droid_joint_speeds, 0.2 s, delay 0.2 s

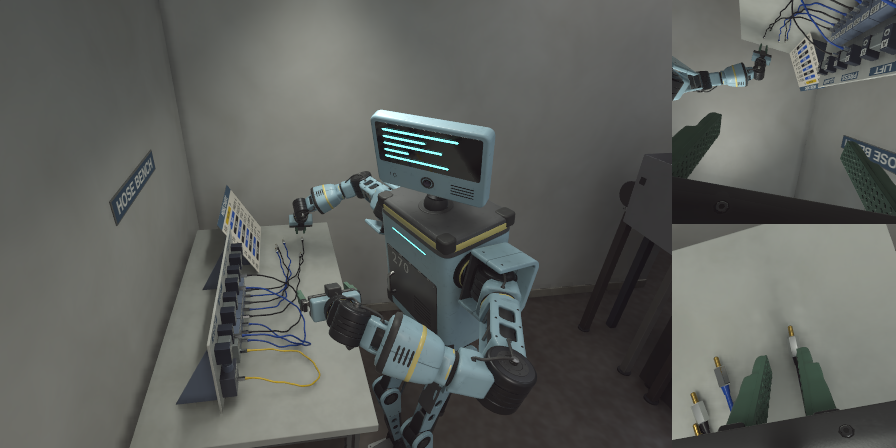R joints 122 109 -134 81 -126 66 -82, 150 -815 70, -14 -47 -87, -95 31 -1, 25. L joints 104 52 -81 98 -26 60 -63, 436 106 451, -15 -93 -33, 99 -15 0, 110. Torso joints 509. Base. Camera 761 833 1085, -38 -78 -49, -90 44 1

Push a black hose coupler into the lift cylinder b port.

[-0.26, -0.14, -0.10, -0.13, 0.16, -0.32, 0.12, 0.78, 0.01, 0.00, 0.00, 0.00, 0.00, 0.00, 0.01, 0.00, -0.002, 0.000, 0.000, 0.00]
